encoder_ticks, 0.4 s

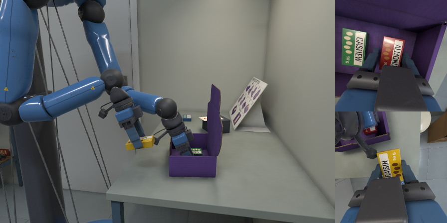R joints -15 -21 134 -5 -91 14, 368 -160 128, 37 0 -93, 0 -100 0, 54. L joints -40 22 66 -17 -70 45, 545 -89 24, 41 2 -91, 5 -100 0, 68. Torso joints 756. Base. Camera 528 -884 412, -9 97 -24, 100 9 0
1876,1807,3567,1986,1013,2209,54,1598,2294,2802,1856,1249,2565,68,756,0,0,2048

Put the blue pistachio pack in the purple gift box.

1873,1803,3571,1985,1013,2212,52,1614,2273,2977,1863,1097,2528,80,756,0,0,2048
